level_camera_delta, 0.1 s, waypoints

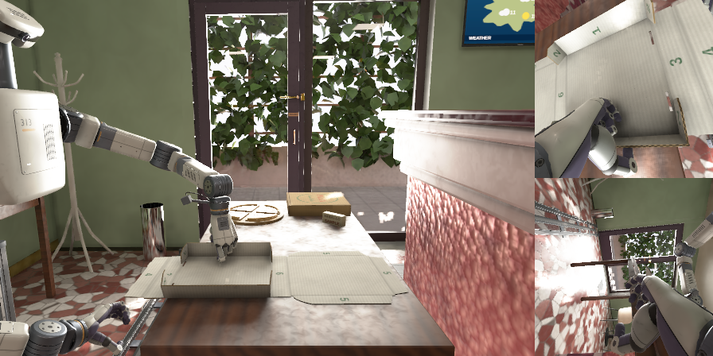R -373 564 849, 67 62 41, -27 -31 91, 61, tips 16 16 107, 23 107 117, 5 78 113, -12 69 106, -25 64 93. L -168 447 1099, -19 88 44, -37 -48 80, 29, tips 16 -17 107, 16 -77 108, 6 -44 74, -10 -40 66, -21 -39 60. Base. Camera 1282, 0 18 98, 100 1 0

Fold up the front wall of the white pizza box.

R543436507500490495516t500500499i500510499m500524503r499523505l498519503 L499512500503500503508t500501500i499484503m500500500r500500499l500500500
